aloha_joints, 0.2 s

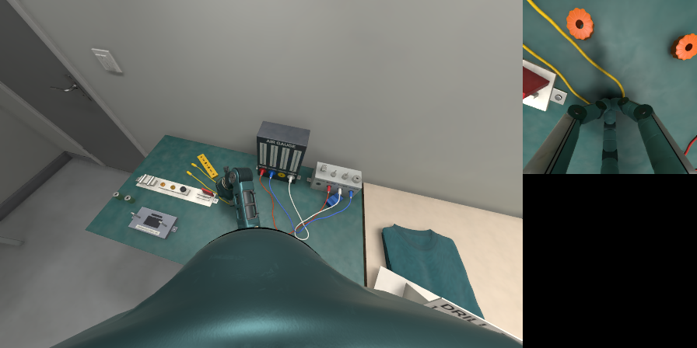R joints -7 10 103 33 -91 127, 455 103 816, 0 -1 -100, -40 -92 1, 0, tips 0 -6 153, 6 4 153, -7 4 152. Torso joints 670. Base. Camera 100 -5 1552, 55 -4 -83, -7 -100 0
[-0.116, 0.179, 1.804, 0.583, -1.584, 2.220, 0.00, 0.000, -0.006, 0.153, 0.006, 0.004, 0.153, -0.007, 0.004, 0.152, 0.670, 0.000, 0.000, 0.000]

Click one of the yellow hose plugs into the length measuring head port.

[-0.085, 0.104, 1.902, 0.530, -1.583, 2.291, 0.00, 0.000, 0.005, 0.148, -0.007, -0.004, 0.145, 0.004, -0.002, 0.146, 0.670, 0.000, 0.000, 0.000]
